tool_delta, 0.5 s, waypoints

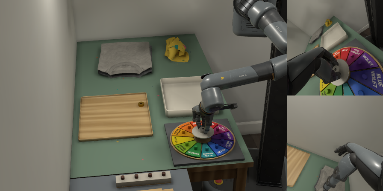R -92 700 2014, 0 100 0, -98 0 18, 96, tips 17 -13 122, 29 106 123, 6 107 125, -18 107 121. L 203 1117 1558, -3 100 -2, 24 -1 -97, 22, tips 18 -27 123, 25 -65 124, 6 -66 124, -14 -43 56. Base. Camera 1189, -2 52 85, 100 3 0

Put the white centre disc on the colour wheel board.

R500501500 L499500521500500500484t501488497i500506498m500507498r500500500 B500500500
